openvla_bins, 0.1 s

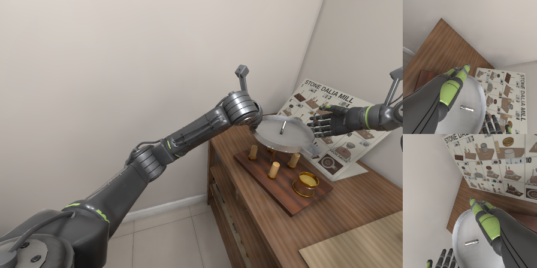R 338 -62 531, -86 -12 49, 47 14 87, 30, tips 56 104 74, 27 144 96, 4 153 102, -17 144 98, -40 122 86. L 241 -69 539, 95 -3 30, 30 -9 -95, 30, tips 55 -104 74, 26 -144 97, 4 -153 102, -17 -145 97, -40 -123 85. Base. Head 28 36. Camera 527, 0 -81 -58

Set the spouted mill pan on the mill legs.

127 137 134 128 128 128 79 128 128 128 128 128 128 128 128 128 128 128 129 128 129 128 127 138 135 128 128 128 77 128 128 128 128 128 128 128 128 128 128 128 128 128 128 128 128 128 128 128 128
